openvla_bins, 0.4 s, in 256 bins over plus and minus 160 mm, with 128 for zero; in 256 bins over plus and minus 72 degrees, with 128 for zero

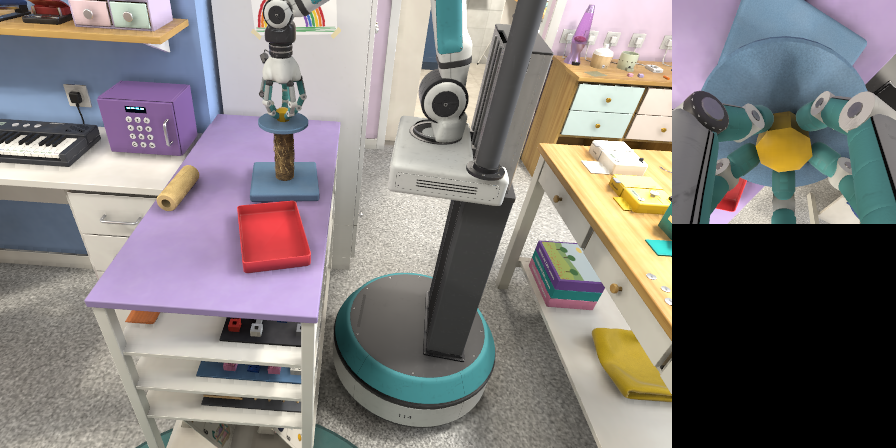R -146 -311 1210, -4 81 59, 94 24 -26, 36, tips 0 -26 146, 26 -8 146, 15 21 146, -16 21 145, -25 -8 145. Base. Camera 1505, 4 -81 -59

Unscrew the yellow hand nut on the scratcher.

128 128 128 126 170 159 71 128 124 128 132 127 128 131 132 128 126 130 128 124 127 128 128 128 128
